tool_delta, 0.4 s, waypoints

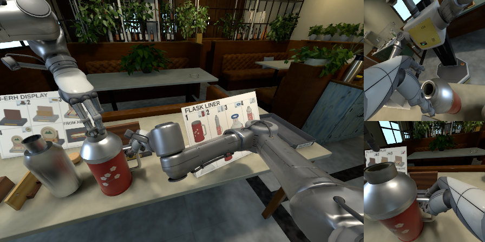R -195 377 354, -63 77 -10, -16 0 99, 0, tips 19 52 132, 24 60 137, 6 45 130, -11 46 60. L -272 223 325, 0 100 0, -78 0 63, 104, tips 9 9 133, 25 -111 135, 7 -112 135, -11 -44 72. Base. Camera 519, 0 55 84, 100 0 0

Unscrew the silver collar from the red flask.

R500499499501500500500t505522488i497479491m500496498r500500501 L491498521500500500469t503482501i500516500m500516500r500500499 B500500500
